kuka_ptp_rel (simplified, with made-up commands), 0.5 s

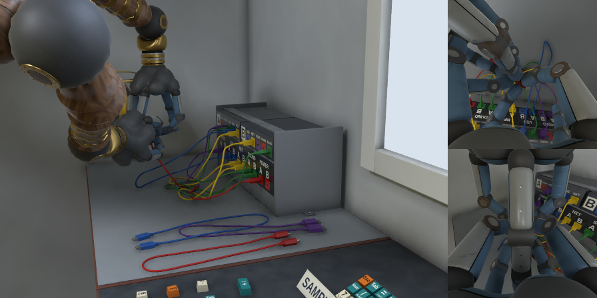R joints 40 79 -127 121 -49 -37 -107, 615 118 968, 55 82 -17, 52 -49 -69, 12, tips 0 -16 179, 13 0 180, 0 16 179, -14 0 179. L joints -61 101 107 110 -95 -70 -80, 632 147 966, 0 0 -100, -84 55 0, 5, tips 0 12 162, 116 0 177, 0 -13 162, -116 0 177. Torso joints 337. Base. Camera 460 -1056 1209, 27 93 -23, 96 -29 -3

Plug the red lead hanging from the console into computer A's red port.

R: PTP_REL {A1 -0.56, A2 0.39, A3 0.43, A4 0.02, A5 0.88, A6 -0.19, A7 -0.21}
R: GRIP(0.0)
R: SET_thumb({thumb_x 0.0, thumb_y -1.4, thumb_z 0.3})
R: SET_index({index_x 1.1, index_y 0.0, index_z -0.4})
R: SET_middle({middle_x 0.1, middle_y -9.0, middle_z -0.2})
R: SET_ring({ring_x 1.6, ring_y 0.0, ring_z 0.4})
L: PTP_REL {A1 -0.13, A2 0.19, A3 -0.30, A4 0.20, A5 -0.22, A6 -0.20, A7 -0.04}
L: GRIP(7.1)
L: SET_thumb({thumb_x 0.0, thumb_y 7.0, thumb_z 4.9})
L: SET_middle({middle_x -0.9, middle_y -10.1, middle_z 7.1})
